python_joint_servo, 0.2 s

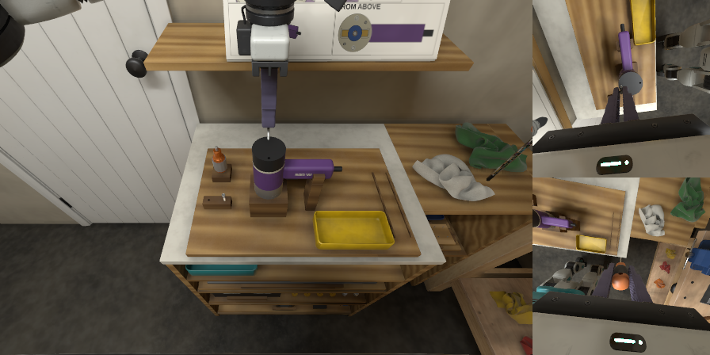R joints 127 64 -96 96 110 -115 -145, 403 -373 391, 0 0 -100, 0 -100 0, 33. L joints 105 5 -94 65 104 -94 -29, 514 -4 272, 0 0 -100, -100 0 0, 8. Torso joints 400. Base. Head 0 52. Camera 145 0 562, 62 0 -79, 0 -100 0
right.servo_j([2.218, 1.123, -1.675, 1.671, 1.915, -2.013, -2.528])
right.gripper.move(0.033)
left.servo_j([1.834, 0.083, -1.634, 1.141, 1.823, -1.644, -0.512])
left.gripper.move(0.008)
torso.move(0.400)
base.move(0.000, 0.000, 0.000)
head.move(0.002, 0.908)

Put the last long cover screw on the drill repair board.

right.servo_j([2.219, 1.121, -1.675, 1.671, 1.916, -2.014, -2.527])
right.gripper.move(0.000)
left.servo_j([1.861, 0.149, -1.612, 1.216, 1.837, -1.674, -0.497])
left.gripper.move(0.000)
head.move(0.002, 0.905)
